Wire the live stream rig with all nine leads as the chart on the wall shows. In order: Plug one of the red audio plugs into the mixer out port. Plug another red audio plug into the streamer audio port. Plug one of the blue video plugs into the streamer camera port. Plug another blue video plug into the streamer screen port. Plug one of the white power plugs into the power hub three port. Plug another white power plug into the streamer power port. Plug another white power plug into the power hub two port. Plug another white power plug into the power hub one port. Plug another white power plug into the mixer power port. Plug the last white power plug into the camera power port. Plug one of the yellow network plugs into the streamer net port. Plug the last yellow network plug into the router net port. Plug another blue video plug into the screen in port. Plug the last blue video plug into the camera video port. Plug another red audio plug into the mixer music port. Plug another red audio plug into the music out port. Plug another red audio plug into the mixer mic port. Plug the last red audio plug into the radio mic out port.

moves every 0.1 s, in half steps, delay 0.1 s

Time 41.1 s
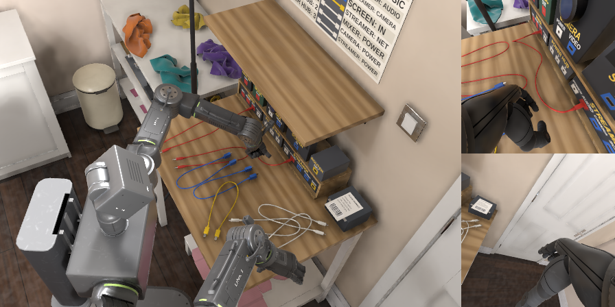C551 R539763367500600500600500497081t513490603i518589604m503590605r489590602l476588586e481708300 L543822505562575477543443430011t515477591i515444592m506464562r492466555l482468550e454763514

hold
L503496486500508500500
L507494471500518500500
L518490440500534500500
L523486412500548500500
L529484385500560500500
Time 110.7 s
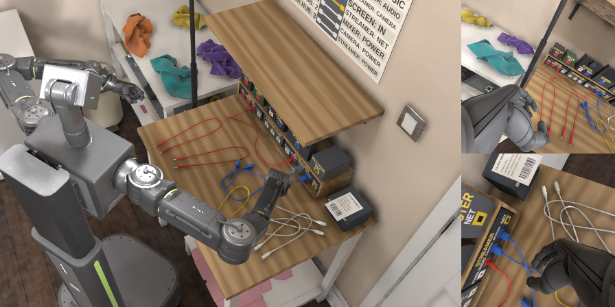C551 R548819480488546588538584462018t513524605i520555605m506554606r492534555l482533550e511761386 L423800549561547437451460423011t515477591i515444592m506464562r492466555l482468550e310763544

R389468557502428469500
R388466558504428470500
R386466558509426470500
R386466558511428471500
R387466560514428472500
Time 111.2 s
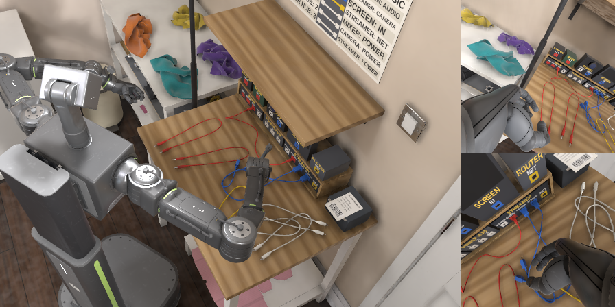C551 R526813491457550576567573490018t513524605i520555605m506554606r492534555l482533550e512761388 L423800549561547437451460423011t515477591i515444592m506464562r492466555l482468550e310763544

R387468560517430473500
R385468561520430476500
R385468561523430477500
R382468560526430480500
R378466562528430484500
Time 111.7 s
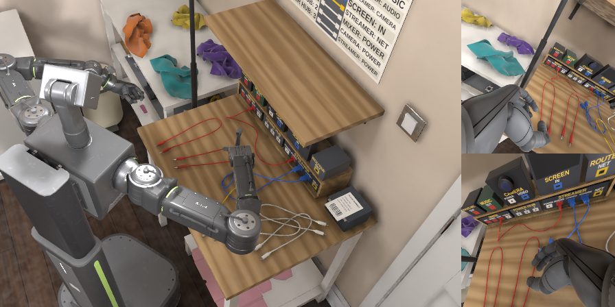C551 R503807503434551556574559533018t513524605i520555605m506554606r492534555l482533550e516763395 L423800549561547437451460423011t515477591i515444592m506464562r492466555l482468550e310763544

R377466564529430487500
R381468563530432489500e531508580
R388470559529436492500
R411474545524448496500
R434482533519462498500
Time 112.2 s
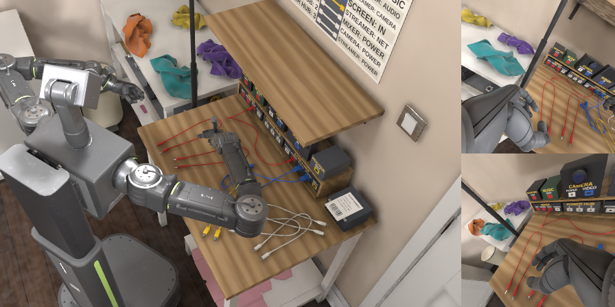C551 R480801514418548532554544571018t513524605i520555605m506554606r492534555l482533550e522765409 L423800549561547437451460423011t515477591i515444592m506464562r492466555l482468550e310763544

R460488519
R480494509506490499500
hold
hold
hold
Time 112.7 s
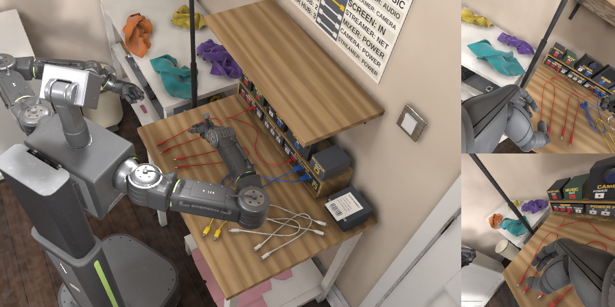C551 R475800516416547527547540578018t513524605i520555605m506554606r492534555l482533550e523765414 L423800549561547437451460423011t515477591i515444592m506464562r492466555l482468550e310763544

hold
B500497494
B499491484
B498484472
B498477461
B497471451
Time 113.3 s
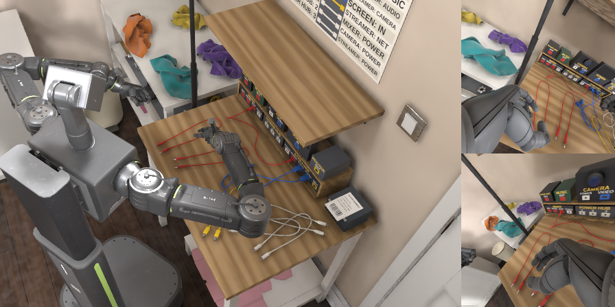C551 R485800506418547533553540575018t513524605i520555605m506554606r492534555l482533550e525765400 L435800543557547432445460427011t515477591i515444592m506464562r492466555l482468550e323763547

B496467442
B495463435
B495459428
B495456424
B494455421
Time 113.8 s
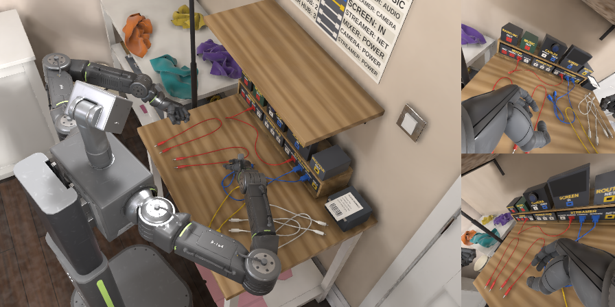C551 R514800468429547552570540559018t513524605i520555605m506554606r492534555l482533550e526765355 L474800515538547420429460442011t515477591i515444592m506464562r492466555l482468550e366763547

B493454420
B494455421
B494457424
B494459429
B495462435
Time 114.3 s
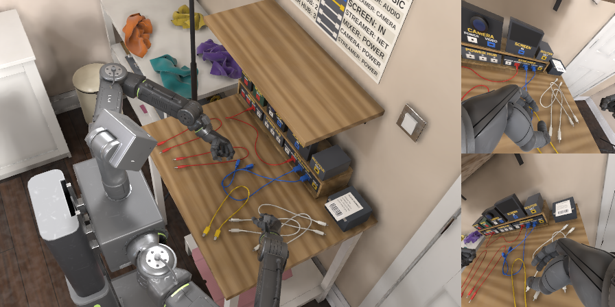C551 R534800416446547570584540537018t513524605i520555605m506554606r492534555l482533550e513765305 L509800473514547413416460464011t515477591i515444592m506464562r492466555l482468550e414763534

B496467442
B497473451
B498478461
B499484473
B499491484
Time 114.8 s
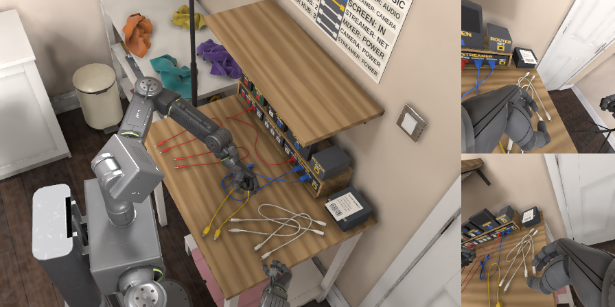C551 R538800384459547578589540523018t513524605i520555605m506554606r492534555l482533550e500765278 L523800444499547412411460479011t515477591i515444592m506464562r492466555l482468550e440763520

hold
hold
hold
hold
hold
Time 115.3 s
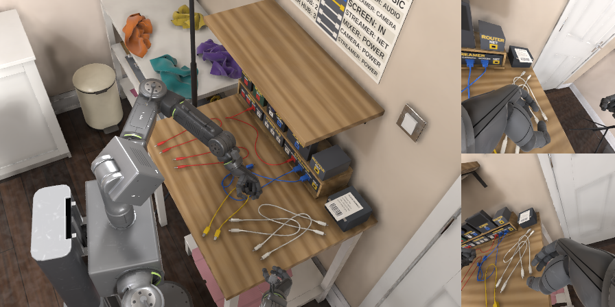C551 R538800382459547578589540522018t513524605i520555605m506554606r492534555l482533550e499765276 L524800443499547412411460480011t515477591i515444592m506464562r492466555l482468550e441763519

L512504497504494498500t500501500i500499500
L527512497508486499500
L557528497518474496500
L586540493526462495500
L612550491533452495500
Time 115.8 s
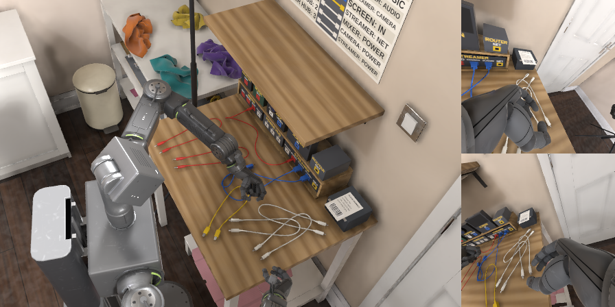C551 R538800382459547578589540522018t513524605i520555605m506554606r492534555l482533550e499765276 L531804442508554416413462468012t515478591i515443592m506464562r492466555l482468550e448763518

L628556488536444493500
L637558489539440494500
L640558487541438493500e651530417
L640558487542440497500
L640560487544442501500
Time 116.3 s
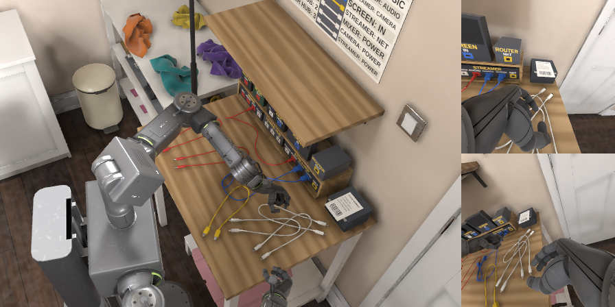C551 R538800382459547578589540522018t513524605i520555605m506554606r492534555l482533550e499765276 L558817441536572440432477431012t515478591i515443592m506464562r492466555l482468550e475768506

L638560486543444503500
L633562486542446506500e628530342
L616564487535452506500e606528343
L596566489531460506500
L563570494521472504500
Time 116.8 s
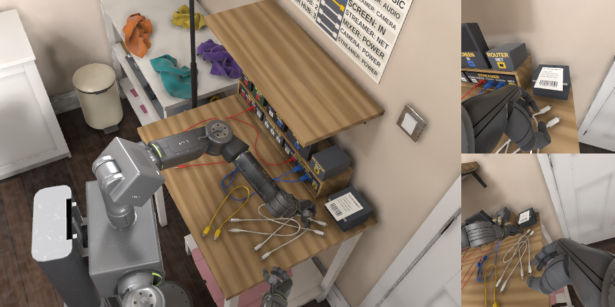C551 R538800382459547578589540522018t513524605i520555605m506554606r492534555l482533550e499765276 L584830440546585474459495409012t515478591i515443592m506464562r492466555l482468550e499774478

L536570497514482503500
L515560500
L503546501
hold
hold
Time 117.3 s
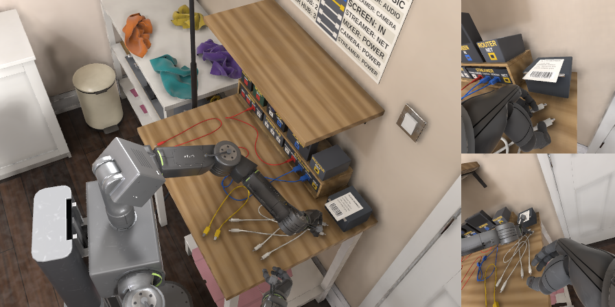C551 R538800382459547578589540522018t513524605i520555605m506554606r492534555l482533550e498765276 L589841440547587483466500406012t515478591i515443592m506464562r492466555l482468550e502780468

L498504501
hold
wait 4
L497498503
hold
hold
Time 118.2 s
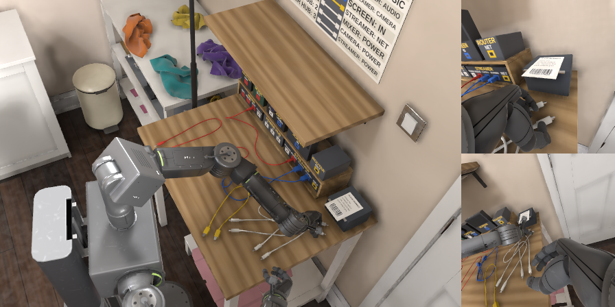C551 R538800382459547578589540522018t513524605i520555605m506554606r492534555l482533550e498765276 L589842440547587483466500406012t515478591i515443592m506464562r492466555l482468550e502781467

hold
L496508502500498500500
L494518502501498502500
L494528501
L496532500501498502500
L496528502
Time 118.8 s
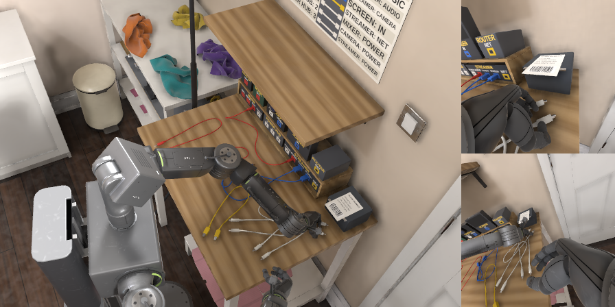C551 R538800382459547578589540522018t513524605i520555605m506554606r492534555l482533550e498765276 L589845440546587484467500406012t515478591i515443592m506464562r492466555l482468550e502783466

L496522502
L496514502
hold
hold
L498504501t499500500i499500500
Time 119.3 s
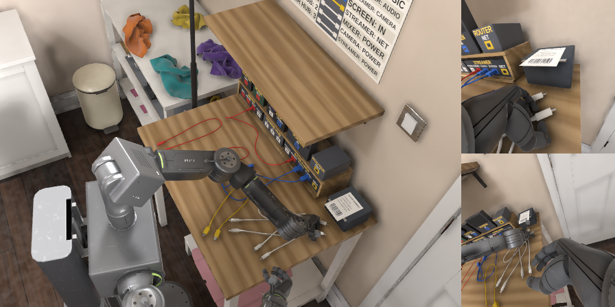C551 R538800382459547578589540522018t513524605i520555605m506554606r492534555l482533550e499765276 L588848440546587485468500405012t515478590i515443591m506464562r492466555l482468550e502784465

hold
Lt499501500r500500501
hold
hold
L498502501t498500501i499499501
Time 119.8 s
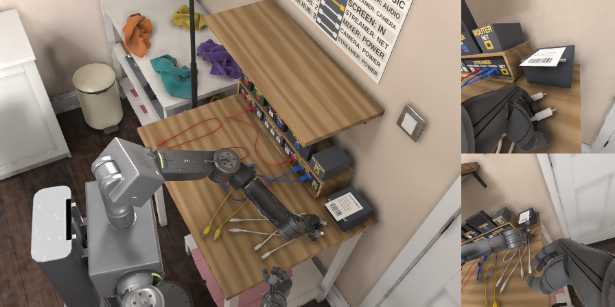C551 R538800382459547578589540522018t513524605i520555605m506554606r492534555l482533550e499765276 L589848440546587485468500405012t515478590i514444591m506464562r492466555l482468550e502784465

L498500501t499499501i500501501
Lt499496501i500504501
L498500501t500496500
Lt500496500i501505500
Lt500497500i501505500
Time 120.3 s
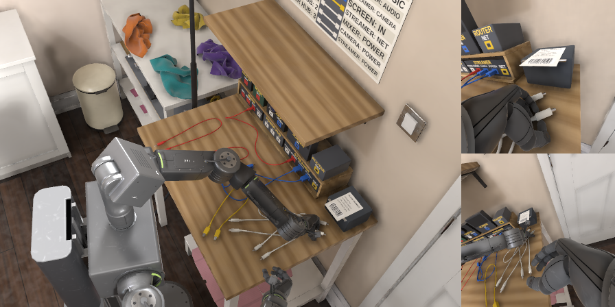C551 R538800382459547578589540522018t513524605i520555605m506554606r492534555l482533550e499765276 L589848440546587484468500405007t515475591i515447592m506464562r492466556l482468550e502784465

Li501505500
Lt499498500i500505500
Lt500501500i500501500
Lt500497498i501504497m500500499r500500499
Lt501492496i502509495m500500497r500500497l501499498
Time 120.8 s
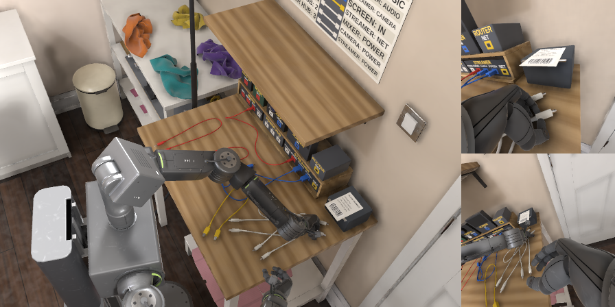C551 R538800382459547578589540522018t513524605i520555605m506554606r492534555l482533550e499765276 L589848440546587484468500405003t515474591i515452592m506464562r492466556l482468550e502784465

Lt501489495i502511494
Lt500493497i501507497m500500497
Lt500495499i500504499m500500497r500500498l500500498
Lr500500498
Li500505498m500500497r500500498l500500498
